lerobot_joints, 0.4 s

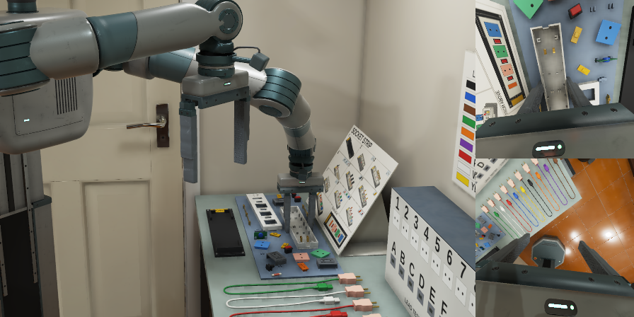R joints 100 16 -87 86 -81 97 -108, 625 -15 435, 0 0 -100, 0 -100 0, 128. L joints 79 20 130 88 -79 -54 20, 369 670 18, 0 0 -100, -71 -71 0, 57. Torso joints 821. Base. Camera 1361 -894 803, -59 75 -30, 79 62 1
{"right_j1.pos": 100.0, "right_j2.pos": 15.6, "right_j3.pos": -86.6, "right_j4.pos": 86.5, "right_j5.pos": -80.8, "right_j6.pos": 96.6, "right_j7.pos": -108.3, "right_grip.pos": 100, "left_j1.pos": 79.0, "left_j2.pos": 20.1, "left_j3.pos": 129.8, "left_j4.pos": 87.9, "left_j5.pos": -78.6, "left_j6.pos": -54.1, "left_j7.pos": 19.6, "left_grip.pos": 45, "t1.pos": 820.9, "forward.pos": 0.0, "left.pos": 0.0, "turn_left.pos": 0.0}

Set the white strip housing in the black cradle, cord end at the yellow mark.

{"right_j1.pos": 100.1, "right_j2.pos": 15.7, "right_j3.pos": -86.5, "right_j4.pos": 86.7, "right_j5.pos": -80.8, "right_j6.pos": 96.6, "right_j7.pos": -108.2, "right_grip.pos": 100, "left_j1.pos": 82.9, "left_j2.pos": 19.8, "left_j3.pos": 128.5, "left_j4.pos": 93.7, "left_j5.pos": -79.0, "left_j6.pos": -54.7, "left_j7.pos": 26.1, "left_grip.pos": 40, "t1.pos": 820.8, "forward.pos": 0.0, "left.pos": 0.0, "turn_left.pos": 0.0}
